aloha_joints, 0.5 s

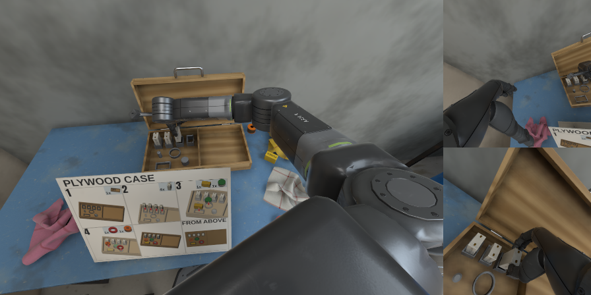R joints 72 22 -86 77 -144 79 -92, 597 -129 104, 1 -1 -100, 89 -45 1, 30, tips 14 23 124, 24 67 125, 6 68 125, -10 43 56, -22 42 51. L joints 101 42 -54 105 74 -111 54, 455 196 496, 0 0 -100, -100 0 0, 96, tips 15 12 123, 21 -106 124, 4 -106 125, -13 -107 122, -28 -104 102. Torso joints 343. Base. Head -30 52. Camera 64 -37 647, 52 -31 -79, -50 -87 1
[1.761, 0.730, -0.949, 1.826, 1.297, -1.929, 0.940, 1.00, 0.015, 0.012, 0.123, 0.021, -0.106, 0.124, 0.004, -0.106, 0.125, -0.013, -0.107, 0.122, -0.028, -0.104, 0.102, 1.251, 0.389, -1.507, 1.345, -2.521, 1.387, -1.606, 0.31, 0.014, 0.023, 0.124, 0.024, 0.067, 0.125, 0.006, 0.068, 0.125, -0.010, 0.043, 0.056, -0.022, 0.042, 0.051, 0.343, 0.000, 0.000, 0.000, -0.524, 0.907]

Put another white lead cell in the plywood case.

[1.761, 0.730, -0.949, 1.826, 1.297, -1.929, 0.940, 1.00, 0.015, 0.012, 0.123, 0.021, -0.106, 0.124, 0.004, -0.106, 0.125, -0.013, -0.107, 0.122, -0.028, -0.104, 0.102, 1.245, 0.393, -1.511, 1.346, -2.526, 1.380, -1.602, 0.15, 0.017, 0.043, 0.119, 0.023, 0.056, 0.123, 0.006, 0.059, 0.122, -0.011, 0.043, 0.056, -0.021, 0.041, 0.052, 0.343, 0.000, 0.000, 0.000, -0.523, 0.907]
